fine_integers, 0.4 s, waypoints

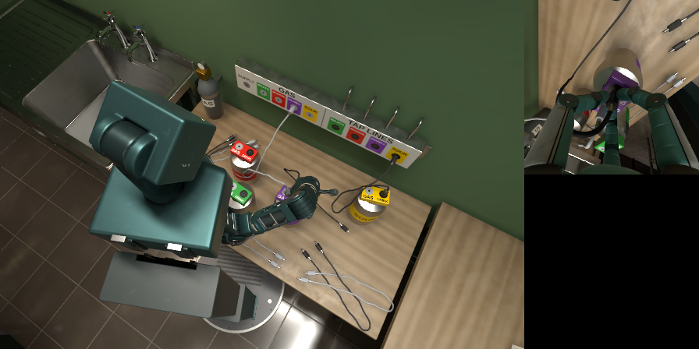R 261 -253 243, 18 12 -98, -90 42 -12, 14, tips 0 -13 150, 15 9 151, -13 7 151. Base. Camera -132 -202 1293, 40 8 -91, 15 -99 -2
26109,-25294,24282,-15867,24493,29,1374,0,-1287,15014,1548,894,15074,-1278,738,15085,0,0,0

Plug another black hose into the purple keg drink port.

26000,-25216,24438,-16120,24715,90,0,0,-1019,14924,1057,599,14877,-599,350,14714,-3,0,-4
